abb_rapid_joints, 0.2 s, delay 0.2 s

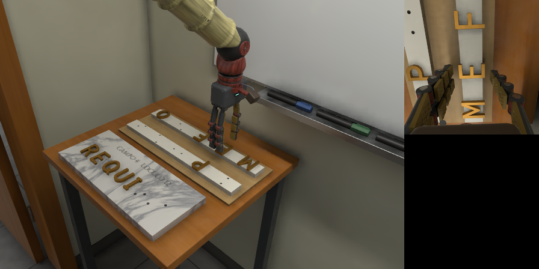R joints 19 66 15 47 0 52 -93, 776 -252 65, -1 0 -100, 96 -27 -1, 62. Torso joints 318. Camera 16 -576 633, 73 38 -56, 48 -88 2
MoveAbsJ [18.7,66.5,14.7,47.2,-0.1,51.7,-93.2], vmax, fine, tool0;
g_MoveTo 62.1;
Set_torso [317.8];

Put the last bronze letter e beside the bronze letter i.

MoveAbsJ [18.6,66.7,14.6,47.0,0.0,51.7,-93.2], vmax, fine, tool0;
